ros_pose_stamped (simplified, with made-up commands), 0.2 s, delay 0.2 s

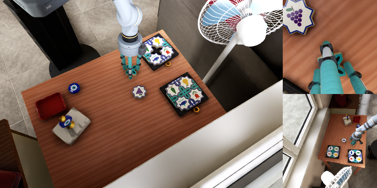R 611 41 29, 13 -16 -98, -35 -93 10, 60. Base. Camera 944 -285 836, -24 31 -92, 75 66 2
pose: {position: {x: 0.6113, y: 0.0414, z: 0.0289}, orientation: {x: 0.979, y: -0.176, z: 0.080, w: 0.066}}
gripper: {position: 0.0598}
base: {forward: 0.0000, left: 0.0000, turn_left: 0.000}

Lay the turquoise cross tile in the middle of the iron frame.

pose: {position: {x: 0.6106, y: 0.0418, z: 0.0278}, orientation: {x: 0.978, y: -0.180, z: 0.080, w: 0.067}}
gripper: {position: 0.0339}
base: {forward: -0.0002, left: 0.0001, turn_left: 0.000}
